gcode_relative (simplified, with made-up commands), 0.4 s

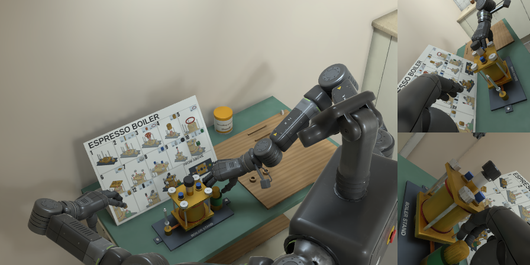R 455 -148 87, 34 11 -93, 69 64 33, 35, tips 15 22 124, 24 72 125, 6 72 126, -10 40 66, -21 39 59. L 596 194 209, -3 -28 -96, 10 95 -28, 96, tips 15 12 123, 21 -106 124, 4 -106 125, -13 -107 122, -28 -104 102. Base. Camera -147 727 1281, 45 -60 -66, -83 -56 -6

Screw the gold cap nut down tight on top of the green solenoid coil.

T1 G91 G1 X0.7 Y1.0 Z0.2 A-0.3 B-0.1 C14.0 S35.4
T2 G91 G1 X0.5 Y-0.3 Z-0.3
